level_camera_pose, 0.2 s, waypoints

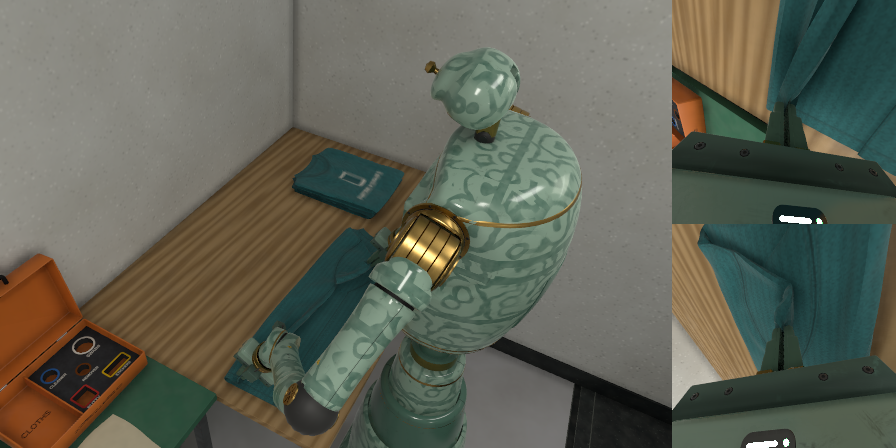R 177 1141 1132, -46 85 24, 76 52 -40, 3. L -159 1162 749, -47 85 24, 75 53 -39, 4. Base. Camera 1203, 4 66 75, 100 -6 0
R544785533454585524576552460003 L460790437453585524575553461004 B500500500

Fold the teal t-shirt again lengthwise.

R545787533454585525575553461003 L460791437452584524575554461000
